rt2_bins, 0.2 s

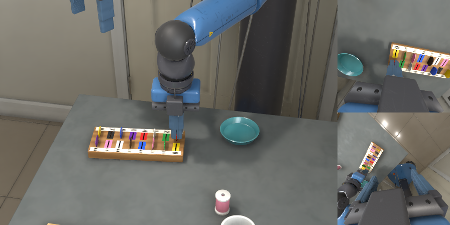R 528 74 255, 0 0 -100, 0 -100 0, 94. L 474 272 42, 0 0 -100, 71 -71 0, 0. Camera 1035 937 800, -49 -60 -63, -76 64 -2

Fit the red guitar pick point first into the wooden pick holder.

0 128 128 128 128 128 128 0 130 127 143 128 128 128 255
